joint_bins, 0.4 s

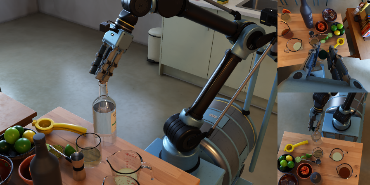R joints 29 -32 64 6 57 -12, 599 -162 310, 52 -19 -84, -33 -94 1, 31. Camera 1271 479 816, -69 -49 -54, -59 81 2

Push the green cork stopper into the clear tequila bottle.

128 126 131 128 128 128 39
